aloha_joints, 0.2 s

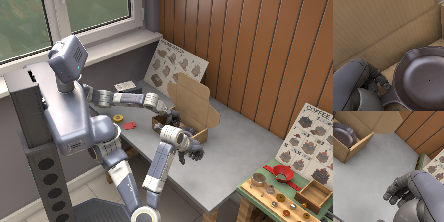R joints 80 62 -59 124 69 -94 13, 401 -286 182, 0 0 -100, 97 26 0, 35, tips 15 22 124, 21 71 126, 4 72 126, -13 72 121, -27 75 109. L joints 28 50 -75 92 20 -78 67, 552 61 24, 2 -17 -98, -98 -18 1, 22, tips 16 -21 124, 15 -73 125, 6 -43 74, -10 -40 66, -21 -39 60. Torso joints 447. Base. Camera -169 -1072 1175, 40 68 -61, 86 -51 1
[0.485, 0.866, -1.301, 1.597, 0.348, -1.365, 1.168, 0.23, 0.016, -0.021, 0.124, 0.015, -0.073, 0.125, 0.006, -0.043, 0.074, -0.010, -0.040, 0.066, -0.021, -0.039, 0.060, 1.388, 1.083, -1.038, 2.156, 1.203, -1.633, 0.231, 0.36, 0.015, 0.022, 0.124, 0.021, 0.071, 0.126, 0.004, 0.072, 0.126, -0.013, 0.072, 0.121, -0.027, 0.075, 0.109, 0.447, 0.000, 0.000, 0.000]

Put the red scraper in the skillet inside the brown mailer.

[0.467, 0.923, -1.249, 1.640, 0.402, -1.446, 1.159, 0.22, 0.015, -0.021, 0.124, 0.015, -0.072, 0.125, 0.006, -0.043, 0.073, -0.010, -0.040, 0.066, -0.021, -0.039, 0.060, 1.391, 1.078, -1.043, 2.158, 1.198, -1.631, 0.228, 0.36, 0.014, 0.022, 0.124, 0.021, 0.071, 0.126, 0.004, 0.071, 0.126, -0.013, 0.072, 0.121, -0.027, 0.075, 0.109, 0.448, 0.000, 0.000, 0.000]
